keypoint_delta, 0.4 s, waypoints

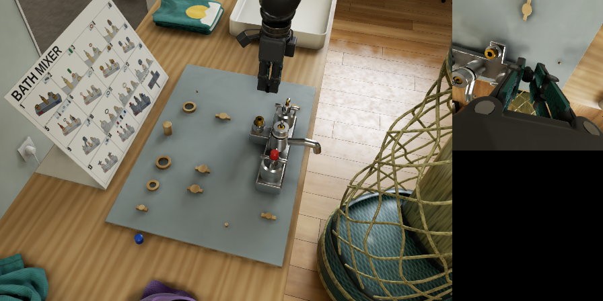R 110 656 755, 0 100 1, 26 0 97, 20. Camera 797, 0 78 63, 100 0 0

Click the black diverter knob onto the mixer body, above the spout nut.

R512469414505500519495500481
